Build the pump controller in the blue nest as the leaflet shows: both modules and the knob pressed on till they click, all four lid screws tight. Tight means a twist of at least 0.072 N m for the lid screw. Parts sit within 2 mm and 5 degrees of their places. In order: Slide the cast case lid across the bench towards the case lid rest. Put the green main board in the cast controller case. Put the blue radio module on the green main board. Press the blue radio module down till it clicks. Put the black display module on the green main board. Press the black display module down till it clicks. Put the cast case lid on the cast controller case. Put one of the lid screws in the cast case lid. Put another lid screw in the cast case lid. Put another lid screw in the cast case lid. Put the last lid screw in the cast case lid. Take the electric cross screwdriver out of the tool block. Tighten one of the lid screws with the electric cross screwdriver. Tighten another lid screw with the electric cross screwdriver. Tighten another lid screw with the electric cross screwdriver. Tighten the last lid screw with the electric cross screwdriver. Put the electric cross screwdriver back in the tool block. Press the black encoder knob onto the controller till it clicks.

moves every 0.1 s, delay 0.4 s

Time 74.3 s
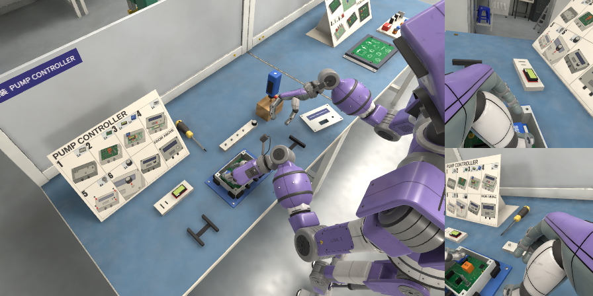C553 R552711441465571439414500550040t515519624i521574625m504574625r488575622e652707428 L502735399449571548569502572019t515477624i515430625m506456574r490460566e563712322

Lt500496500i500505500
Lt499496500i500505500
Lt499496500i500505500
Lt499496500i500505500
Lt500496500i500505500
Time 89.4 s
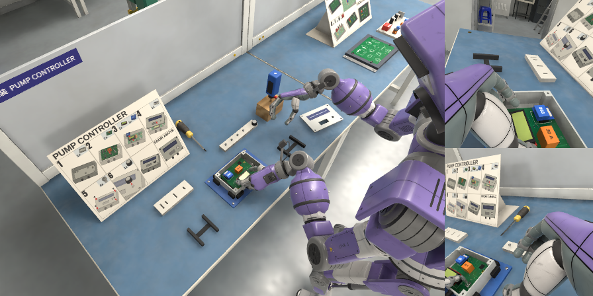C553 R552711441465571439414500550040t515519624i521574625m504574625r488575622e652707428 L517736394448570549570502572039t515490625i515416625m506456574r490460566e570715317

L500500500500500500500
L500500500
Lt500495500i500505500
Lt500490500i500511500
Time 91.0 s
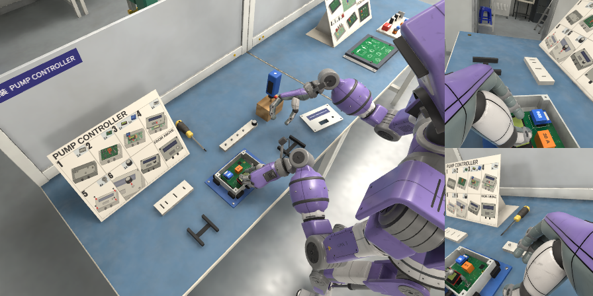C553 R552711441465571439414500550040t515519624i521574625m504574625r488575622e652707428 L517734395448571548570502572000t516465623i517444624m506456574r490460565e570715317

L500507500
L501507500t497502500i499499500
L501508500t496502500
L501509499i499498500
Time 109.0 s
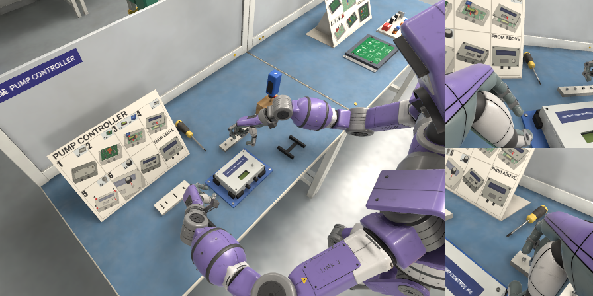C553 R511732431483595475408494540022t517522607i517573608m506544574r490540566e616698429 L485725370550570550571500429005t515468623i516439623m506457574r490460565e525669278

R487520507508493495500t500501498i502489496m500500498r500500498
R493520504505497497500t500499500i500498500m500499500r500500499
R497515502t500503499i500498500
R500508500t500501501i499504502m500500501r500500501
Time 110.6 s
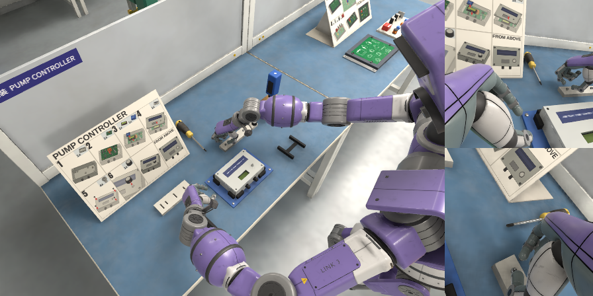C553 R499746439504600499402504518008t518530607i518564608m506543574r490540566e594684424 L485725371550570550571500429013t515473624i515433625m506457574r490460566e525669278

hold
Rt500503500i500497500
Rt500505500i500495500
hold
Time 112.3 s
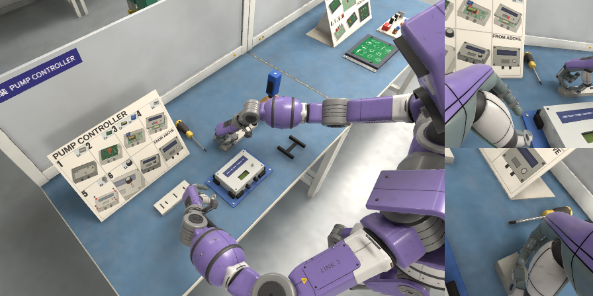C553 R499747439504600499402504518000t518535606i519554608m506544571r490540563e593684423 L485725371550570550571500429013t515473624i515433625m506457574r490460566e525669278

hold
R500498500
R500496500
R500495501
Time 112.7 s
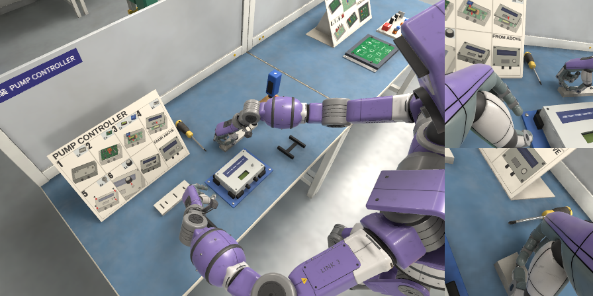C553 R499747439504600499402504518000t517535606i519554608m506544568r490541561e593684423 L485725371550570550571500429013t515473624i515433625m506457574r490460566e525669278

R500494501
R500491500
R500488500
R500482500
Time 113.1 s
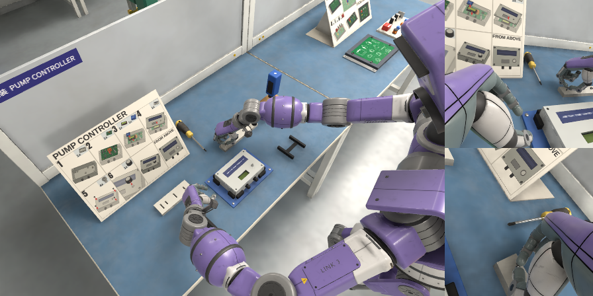C553 R499746439504600499402504518000t517535607i519554608m506544568r490541561e594684424 L485725371550570550571500429013t515473624i515433625m506457574r490460566e525669278

R500475499
R501473495
R502475488
R503484474
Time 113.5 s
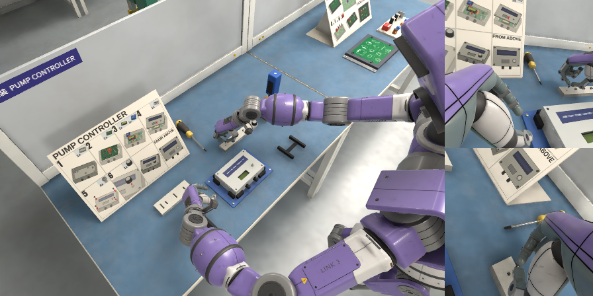C553 R499740439503600499402504518000t517535607i519554608m506544568r490541561e595684425 L485725371550570550571500429013t515473624i515433625m506457574r490460566e525669278

R505495463e506511497
R506499455
R507500452
R507500451500499500500
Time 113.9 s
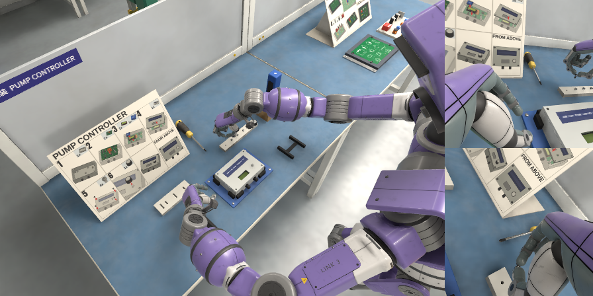C553 R500730434503600499402503518000t517535607i519554608m506544568r490541561e597685427 L485725371550570550571500429013t515473624i515433625m506457574r490460566e525669278

R507501450r500500499
R507500451t501504498m500500499
R507500451
R506500456
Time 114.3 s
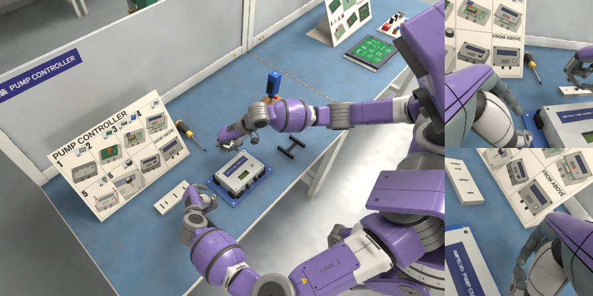C553 R503730413503600500402503517000t517535607i519554608m506544568r490541561e599691422 L485725370550570550571500429013t515473624i515433625m506457574r490460566e525669278

R506501458t500503498e496502487
R504504466e495497495
R503508478e496496500
R502510488e498497502
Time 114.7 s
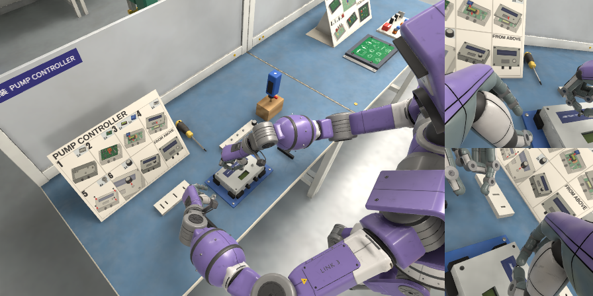C553 R506730393503600500402503517000t518535607i519554608m506544567r490541560e598695414 L485725370550570550571500429013t515473624i515433625m506457574r490460566e525669278

R501510495e500498503
R500507499t500503499
hold
Rm500500501
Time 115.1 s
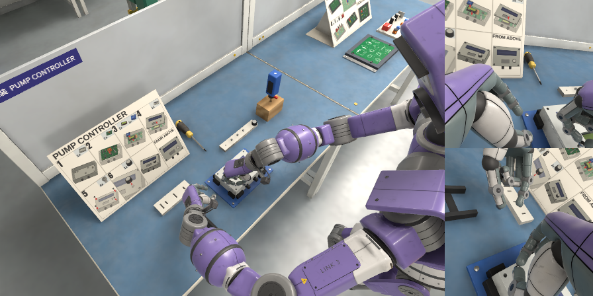C553 R508733382503600500402503517000t517535606i519554608m506544567r490541560e597694413 L485725371550570550571500429013t515473624i515433625m506457574r490460566e525669278

hold
hold
R500501501
R500502501
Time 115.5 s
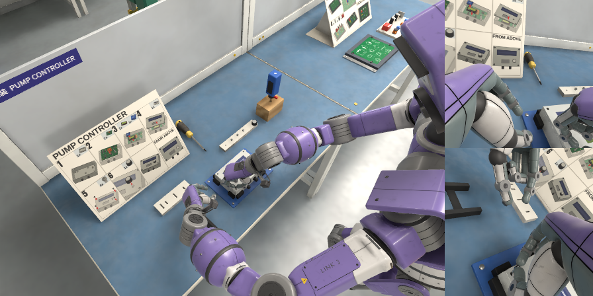C553 R508735381503600500402503517000t517535606i519554608m506544567r490541560e597694413 L485725371550570550571500429013t515473624i515433625m506457574r490460566e525669278

R500503501
hold
R500501500
hold
hold
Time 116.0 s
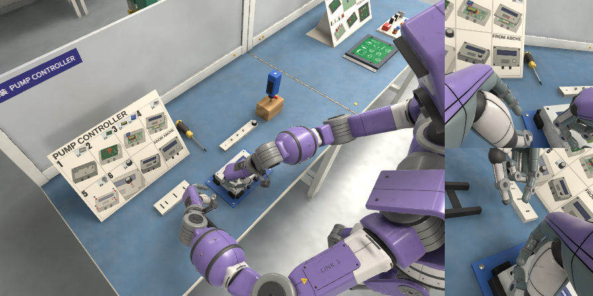C553 R508735382503600499402503517000t517535607i519554608m506543568r490541560e597694413 L485725371550570550571500429013t515473624i515433625m506457574r490460566e525669278

R500501500
R500502500
R500502500
R500502500
R500503500
R501503500
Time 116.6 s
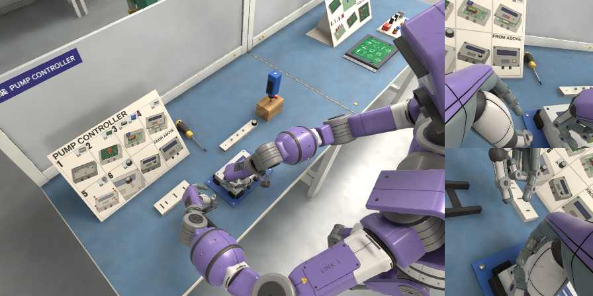C553 R508736382503600499402503517000t517535607i519554608m506543568r490541560e597694413 L485725371550570550571500429013t515473624i515433625m506457574r490460566e525669278

hold
R500500500
hold
hold
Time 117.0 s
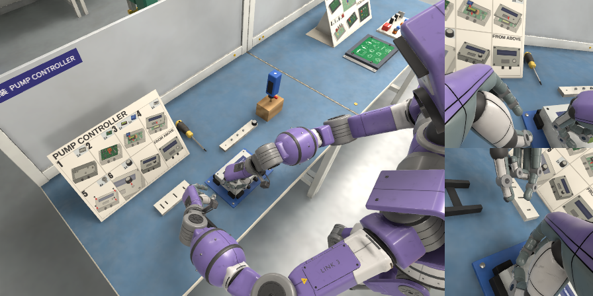C553 R508737382503600499402503517000t517535607i519554608m506543568r490541560e597695413 L485725371550570550571500429013t515473624i515433625m506457574r490460566e525669278

R500501500
R500502500t500502499i500498499
Rt500501500i500499500
Rt500499500i500501500
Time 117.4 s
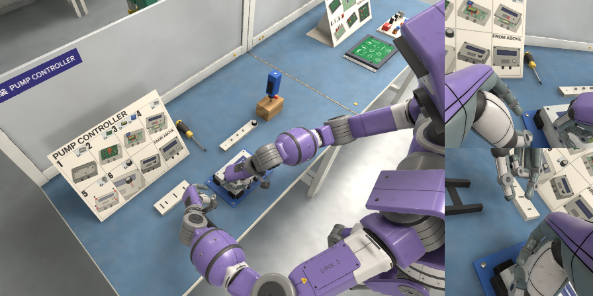C553 R508737382503600499402503517000t517535606i519554608m506543568r490541560e597695413 L485725371550570550571500429013t515473624i515433625m506457574r490460566e525669278

Rt500498500
Rt500497500i500502500
Rt500497500i499503500
Rt500494501i499508500m500500501r500500502
Rt500497500m500500502r500499504
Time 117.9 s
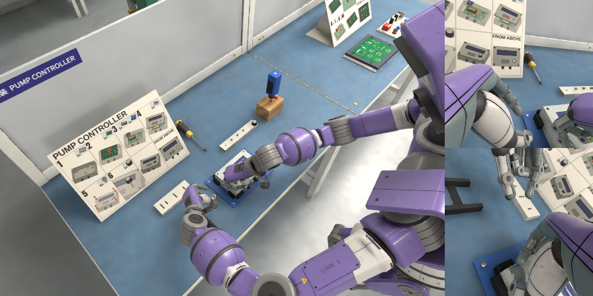C553 R508738382503600499402504517000t517535606i519555608m506544568r490541560e597695413 L485725371550570550571500429013t515473624i515433625m506457574r490460566e525669278

Rm500501503r500499504
Rm500500504r500499503
Rm500500504r500500502
Rm500500502
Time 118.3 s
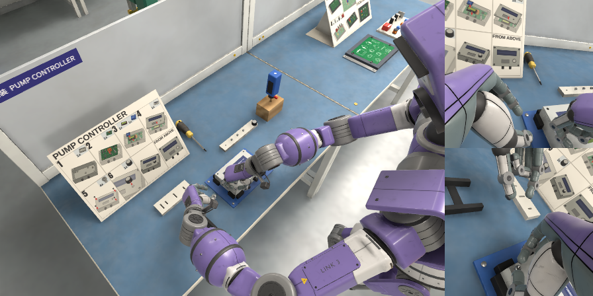C553 R508738382503600499402503517008t517530607i518562608m506543569r490541562e597695413 L485725371550570550571500429013t515473624i515433625m506457574r490460566e525669278

R500499500m500500501
R500494500r500500501
R500489501
R500486505
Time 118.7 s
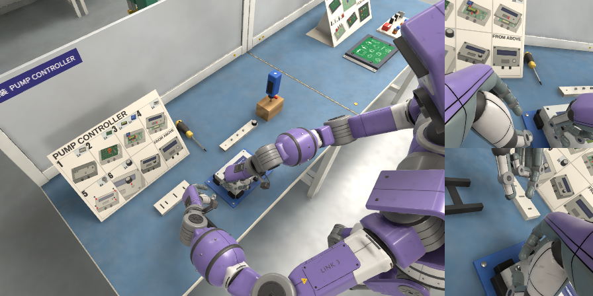C553 R508738382503600499402503517009t517530606i518564608m506544573r490540565e597695413 L485725371550570550571500429013t515473624i515433625m506457574r490460566e525669278

R500486510
R499492519
R498497529
R499501539
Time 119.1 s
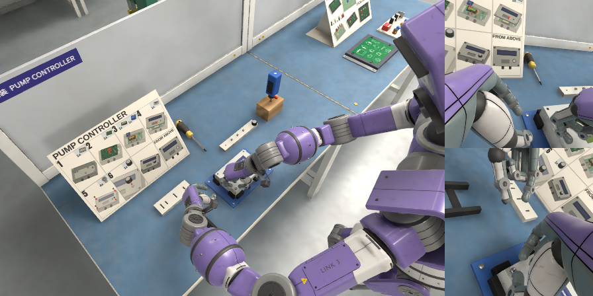C553 R508734383503600499402503517008t517530606i518564608m506543574r490540566e597694414 L485725370550570550571500429013t515473624i515433625m506457574r490460566e525669278

R499502544
R498502547
R498502548e507490522
R499502547
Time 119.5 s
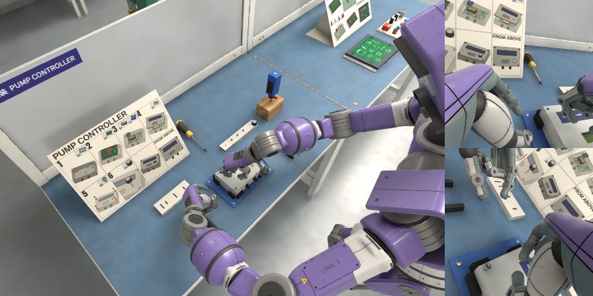C553 R507732395503600500402504517008t517530606i518564608m506543574r490540566e599692420 L485725370550570550571500429013t515473624i515433625m506457574r490460566e525669278

R499502548
R498501548
R498502547
R499503546
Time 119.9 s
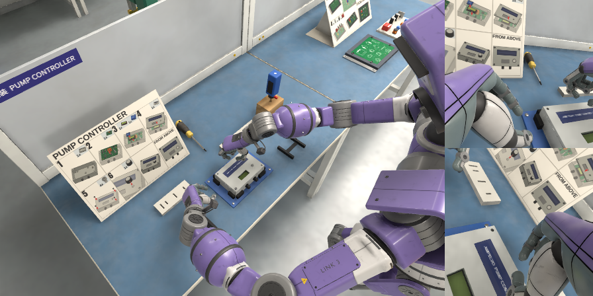C553 R507733415504600500402504517008t517530606i518564608m506543574r490540566e602689429 L485725371550570550571500429013t515473624i515433625m506457574r490460566e525669278

R499506541
R499512531500501500500
R500518518
R500517508
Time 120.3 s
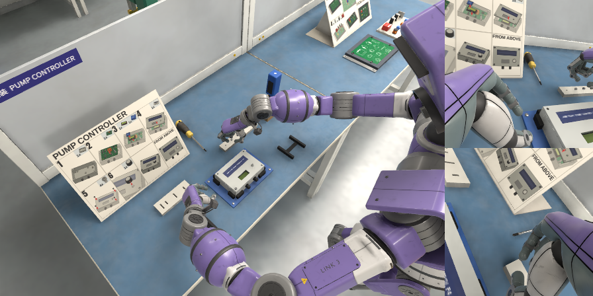C553 R506734436504600499402504517008t517530606i518564608m506543574r490540566e603684434 L485725371550570550571500429013t515473624i515433625m506457575r490460566e525669278

R500512503
R500506500
hold
hold
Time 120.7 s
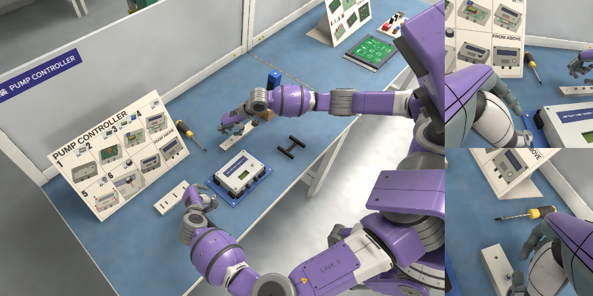C553 R506740445504600499402504518009t517530606i518564608m506543574r490540566e601683434 L485725370550570550571500429013t515473624i515433625m506457574r490460566e525669278

hold
R500504500
R500508500
R500509500
R500508500
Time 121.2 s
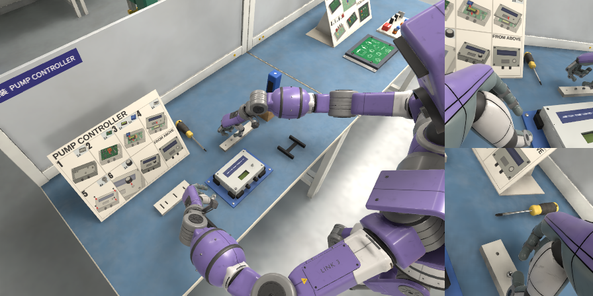C553 R506741445504600499402504518009t517530606i518564608m506543574r490540566e601684433 L485725371550570550571500429013t515473624i515433625m506457574r490460566e525669278

R500507500
R500506500
R500505500
R500504500
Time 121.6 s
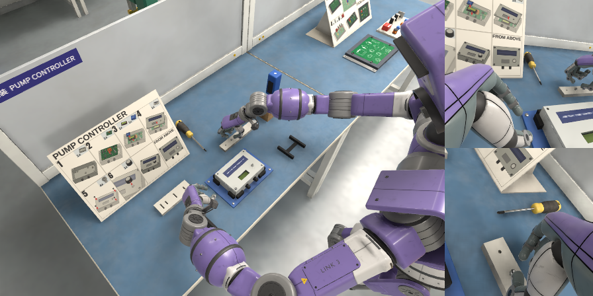C553 R506745445504600499402504518009t517530606i518564608m506543574r490540566e600684432 L485725371550570550571500429013t515473624i515433625m506457574r490460566e525669278

hold
hold
Rt500503500i500497500
Rt500505500i500495500
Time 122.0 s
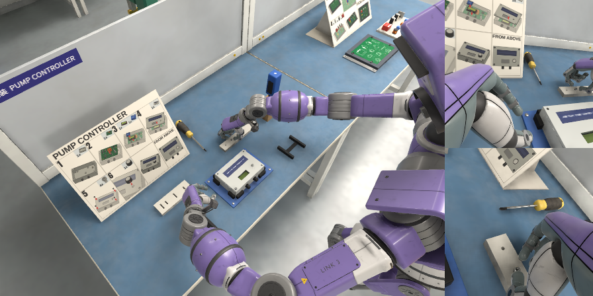C553 R506747445504600499402504518009t517530606i518564608m506543574r490540566e600685431 L485725371550570550571500429013t515473624i515433625m506457574r490460566e525669278

Ri500495500
Ri501494500
Ri501494500
Rt501502500i501494500
Rt500502500i500495499
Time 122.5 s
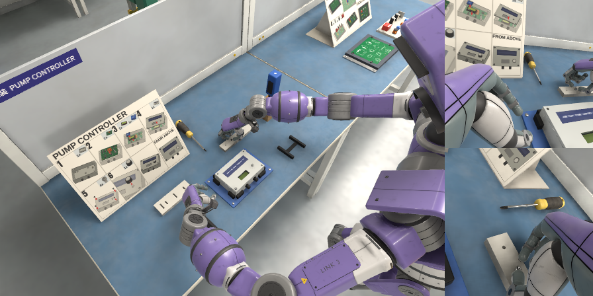C553 R506747445504600499402504518004t517533607i518560608m507543574r490540566e600685431 L485725371550570550571500429013t515473624i515433625m506457575r490460566e525669278

Rt500499499i500499499
Rt501502498i501497498m500500498r500500498
Rm500500497r500500497
Rm500500497
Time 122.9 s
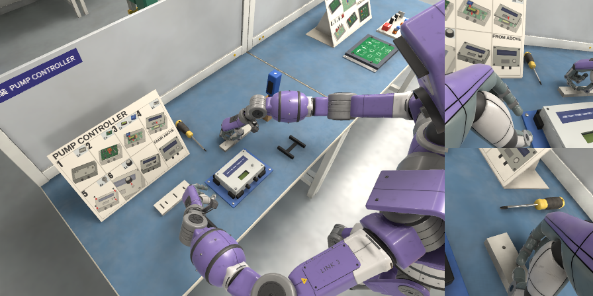C553 R506747445504600499402504518000t517535607i519554609m507543574r490540566e600685431 L485725371550570550571500429013t515473624i515433625m506457575r490460566e525669278

Rt500503499i500498499m500500497r500500497
Rm500500497
Rr500501498
hold
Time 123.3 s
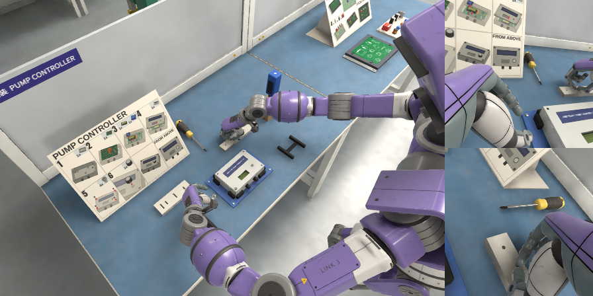C553 R506747446504600499402504518000t518534606i519553608m507544571r490540564e600685431 L485725371550570550571500429013t515473624i515433625m506457574r490460566e525669278

hold
R500498500
R500496500
R500495500
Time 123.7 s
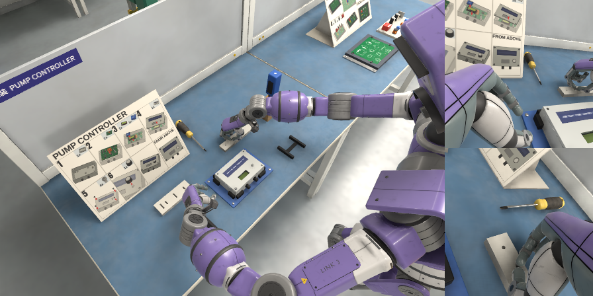C553 R506747445504600499402504518000t517534607i519553608m507544568r490541561e600685431 L485725371550570550571500429013t515473624i515433625m506457574r490460566e525669278

R500494500
R499491500
R500487500
R500480500
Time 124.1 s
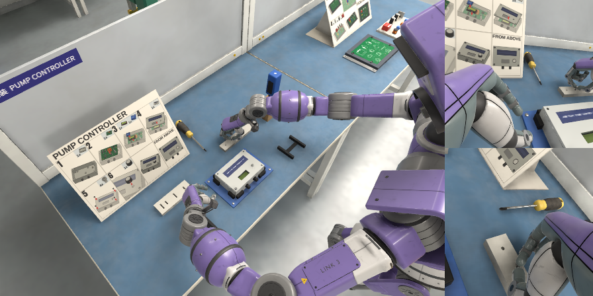C553 R506746445504600499402504518000t517534607i519553608m507544568r490541561e600685432 L485725371550570550571500429013t515473624i515433625m506457574r490460566e525669278

R500475500
R498473494
R496475486
R492485474e494496498
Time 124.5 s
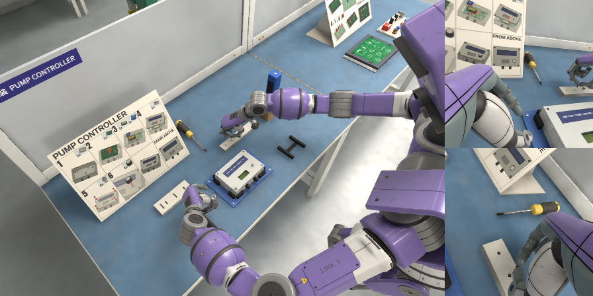C553 R506740445503600499402504518000t517534607i519553608m507544568r490541561e601684434 L485725371550570550571500429013t515473624i515433625m506457574r490460566e525669278

R488495462
R486499456
R485500453500499500500
R485501451
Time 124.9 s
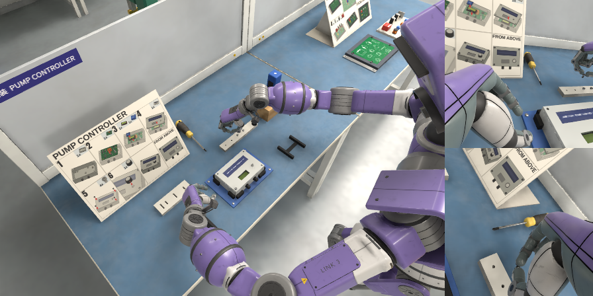C553 R504730439503600499402503518000t517534607i519553608m507544568r490541561e601682435 L485725371550570550571500429013t515473624i515433625m506457574r490460566e525669278

R486500452
R486500455
R487501460e485495481
R490504467e487492487
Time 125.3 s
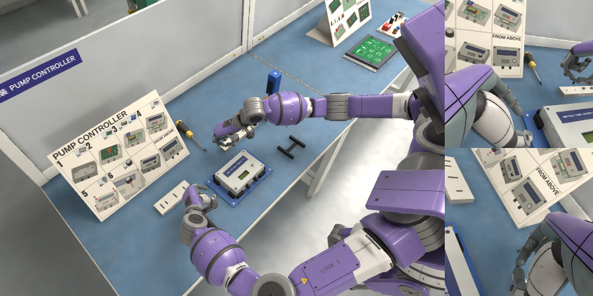C553 R497730419504600499402504517000t517534607i519553608m507544568r490541561e594683426 L485725370550570550571500429013t515473624i515433625m506457574r490460566e525669278

R493507477e491492491
R496509487e495495495
R499510495e498498498
R500506499
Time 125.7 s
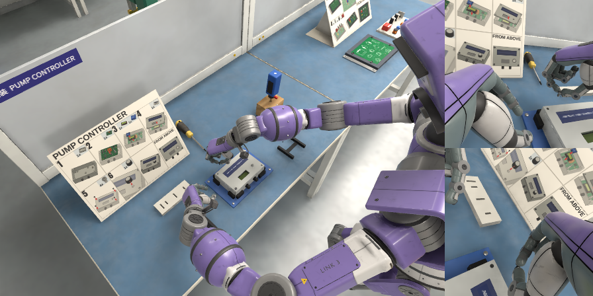C553 R492731402504600500402504517000t517535607i519553608m507544568r490541561e587681417 L485725370550570550571500429013t515473624i515433625m506457574r490460566e525669278

R500502500
hold
hold
R499501500
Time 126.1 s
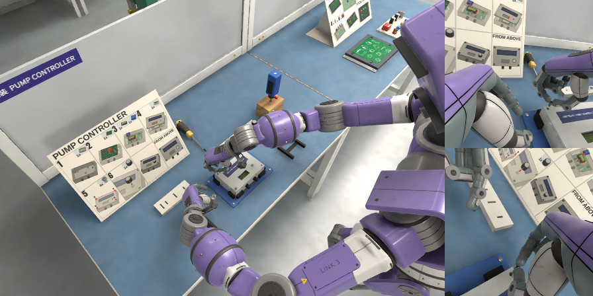C553 R491734398504600500402504517000t517535607i519553608m507544568r490541561e586680416 L485725371550570550571500429013t515473624i515433625m506457574r490460566e525669278

R499503501e499497502
R500503501e499495504
R500502501e500496504
R500501500e500498501
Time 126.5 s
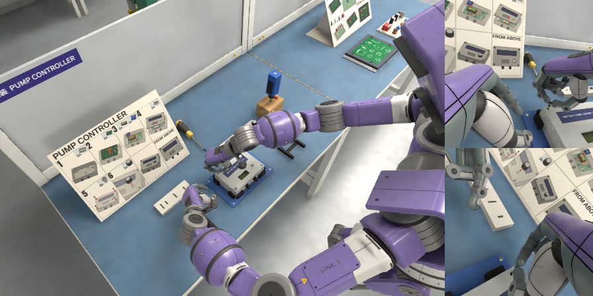C553 R491735398504600499402504517000t517535607i519553608m507544568r490541561e586680415 L485725371550570550571500429013t515473624i515433625m506457574r490460566e525669278

hold
hold
hold
hold
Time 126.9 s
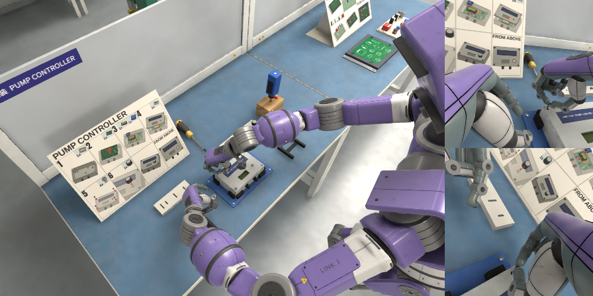C553 R491736398504600499402504517000t517535607i519553608m507544568r490541561e585678416 L485725371550570550571500429013t515473624i515433625m506457575r490460566e525669278

R500501500e499497502
R500502500e499495503
R500503500e499496503
R500503500e499497502
R500502500e499497502
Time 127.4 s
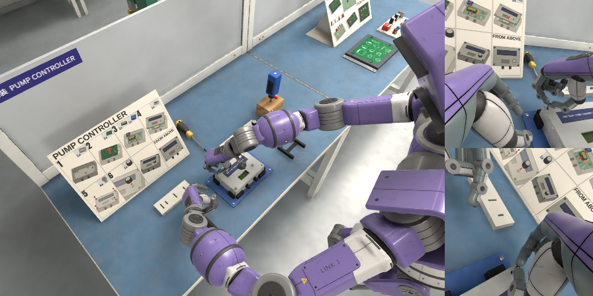C553 R491736398503600499402504517000t517535607i519553608m507544568r490541561e585678417 L485725371550570550571500429013t515473624i515433625m506457575r490460566e525669278

Re500497501
hold
hold
hold
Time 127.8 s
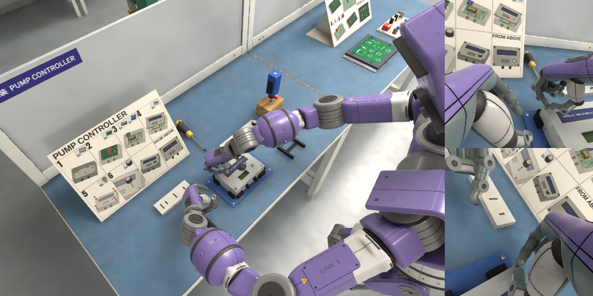C553 R491737398503600499402503517000t517535607i519553608m507544568r490541561e584676418 L485725371550570550571500429013t515473624i515433625m506457574r490460566e525669278

hold
R501501500e500497503
hold
hold
hold
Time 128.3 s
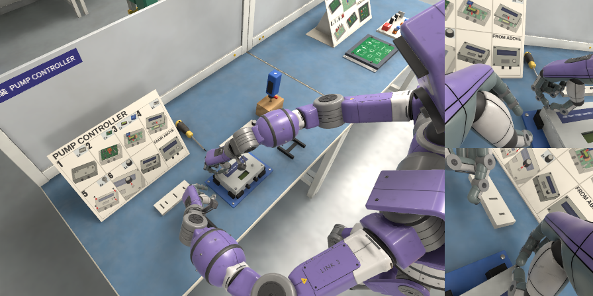C553 R491737398503600499402504517000t517535607i519553608m507544568r490541561e584676418 L485725371550570550571500429013t515473624i515433625m506457575r490460566e525669278

R500500500
R500501500t500501499e499497502
Ri500499500e500497502
Rt500499500i500501500
